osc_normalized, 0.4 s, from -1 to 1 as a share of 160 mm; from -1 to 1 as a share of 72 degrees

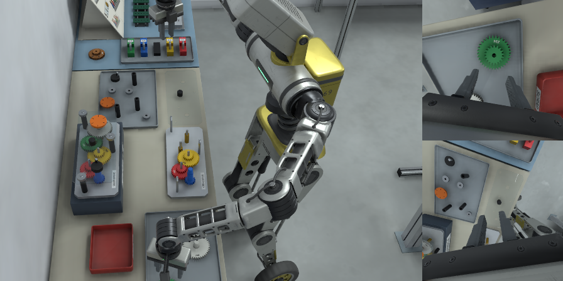R 295 -394 1122, 0 0 -100, -97 -26 0, 26. L 534 369 908, 0 0 -100, 79 -62 0, 54. Base. Camera 726 1016 2261, -27 -60 -76, -93 36 5

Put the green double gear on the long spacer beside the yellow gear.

[0.000, 0.000, 0.000, 0.000, 0.000, 0.000, 0.53, 0.092, 0.182, -0.060, 0.000, 0.000, 0.000, 0.02, 0.000, 0.000, 0.000]
